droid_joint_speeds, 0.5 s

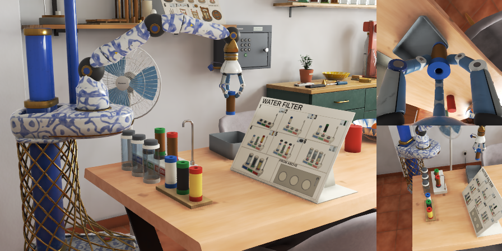R joints 9 51 22 56 -18 76 -34, 660 9 237, 0 -1 -100, 72 70 -1, 33, tips 0 -25 146, 21 12 146, -21 12 146. Torso joints 545. Base. Camera 540 -2020 519, -3 98 -20, 100 3 0

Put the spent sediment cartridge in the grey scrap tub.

[0.02, 0.20, -0.03, -0.24, -0.02, 0.03, -0.09, 0.87, 0.000, 0.000, 0.000, 0.000, 0.000, 0.000, 0.000, 0.000, 0.000, 0.000, -0.001, 0.000, 0.001]
